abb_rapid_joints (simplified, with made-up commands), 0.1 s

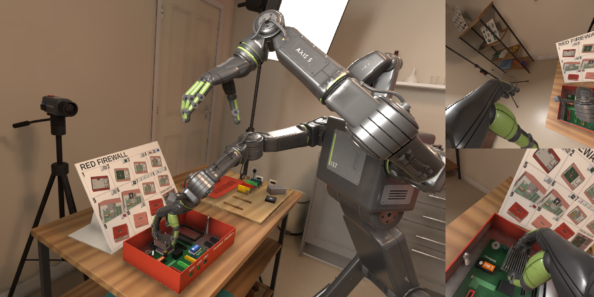R joints 79 0 -100 45 53 -74 105, 654 -48 61, 4 13 -99, 69 -73 -7, 44, tips 15 17 124, 24 76 126, 6 76 125, -10 43 56, -22 42 51. L joints 111 23 -69 73 71 -99 45, 578 122 478, 0 0 -100, -100 0 0, 96, tips 15 12 123, 21 -106 124, 4 -106 125, -13 -107 122, -28 -104 102. Torso joints 445. Base. Camera 709 723 568, -25 -93 -25, -97 23 11
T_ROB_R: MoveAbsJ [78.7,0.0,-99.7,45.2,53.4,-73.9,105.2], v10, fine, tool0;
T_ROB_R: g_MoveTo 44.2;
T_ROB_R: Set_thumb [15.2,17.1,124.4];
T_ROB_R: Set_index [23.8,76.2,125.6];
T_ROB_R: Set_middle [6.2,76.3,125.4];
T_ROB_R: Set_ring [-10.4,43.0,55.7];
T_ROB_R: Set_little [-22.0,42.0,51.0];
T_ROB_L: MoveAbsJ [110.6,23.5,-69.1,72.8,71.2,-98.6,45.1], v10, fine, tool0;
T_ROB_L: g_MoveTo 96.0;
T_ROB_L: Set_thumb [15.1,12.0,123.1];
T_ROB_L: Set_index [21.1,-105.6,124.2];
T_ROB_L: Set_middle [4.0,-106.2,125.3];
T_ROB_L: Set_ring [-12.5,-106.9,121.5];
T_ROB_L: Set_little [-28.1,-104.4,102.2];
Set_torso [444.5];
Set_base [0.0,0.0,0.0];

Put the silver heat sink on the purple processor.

T_ROB_R: MoveAbsJ [78.6,0.5,-99.7,45.8,53.3,-73.9,105.3], v30, fine, tool0;
T_ROB_R: g_MoveTo 29.3;
T_ROB_R: Set_thumb [17.3,46.1,117.4];
T_ROB_R: Set_index [22.4,61.3,122.7];
T_ROB_R: Set_middle [5.7,62.4,121.3];
T_ROB_R: Set_ring [-10.6,43.3,55.5];
T_ROB_R: Set_little [-21.4,41.2,51.3];
Set_base [0.0,0.1,0.0];
